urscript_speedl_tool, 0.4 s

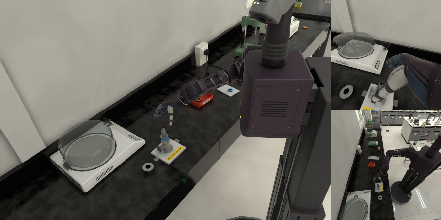R -91 770 944, -40 84 -36, -67 0 74, 81, tips 12 -11 103, 17 88 104, 3 85 105, -11 87 103, -24 83 89. Base. Camera 970, -6 60 79, 99 10 0

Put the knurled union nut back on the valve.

speedl(in_tool([0.028, -0.009, 0.024, 0.03, -0.13, -0.15]), a=5)
rq_move(25)
set_thumb([0.000, 0.021, 0.003])
set_index([0.000, -0.021, 0.003])
set_middle([0.000, -0.018, 0.000])
set_ring([-0.001, -0.010, 0.000])
set_little([0.000, -0.010, 0.005])
set_base([0.000, 0.000, 0.000])
